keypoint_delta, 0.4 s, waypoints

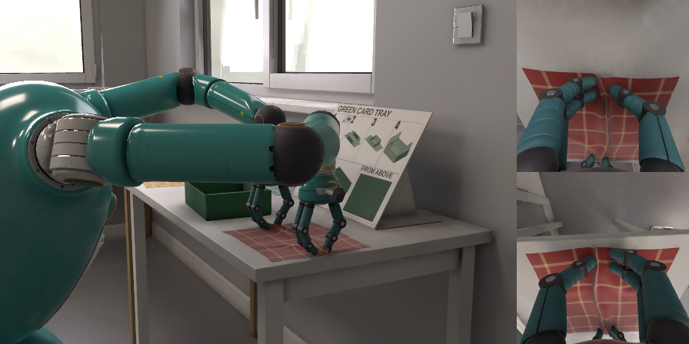R 120 348 1163, 0 100 0, -90 0 -44, 19, tips 0 -19 145, 12 18 146, -12 17 147. L 27 348 1355, 1 100 0, 90 -1 44, 17, tips 0 18 145, 12 -17 146, -12 -16 146. Base. Camera 365, 0 17 99, 100 1 0

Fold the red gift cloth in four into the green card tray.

R500504499488500494512500506t500506500i500494500m500492500 L500503500490500495510500505t500494501i500505501m500506501 B500500500
